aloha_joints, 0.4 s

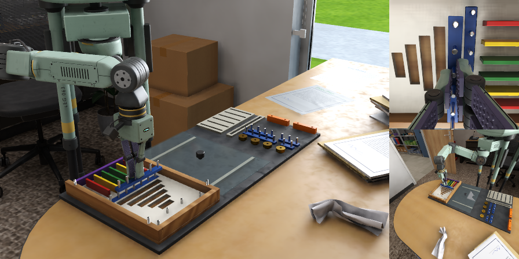R joints 47 108 -85 104 -72 90 110, 705 59 94, 0 0 -100, -79 -62 0, 4. Torso joints 531. Base. Camera 1732 -3 668, -89 18 -42, 21 98 -1
[0.826, 1.883, -1.485, 1.820, -1.251, 1.571, 1.911, 0.04, 0.531, 0.000, 0.000, 0.000]

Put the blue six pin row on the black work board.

[0.825, 1.897, -1.470, 1.808, -1.233, 1.588, 1.906, 0.00, 0.531, 0.000, 0.000, 0.000]
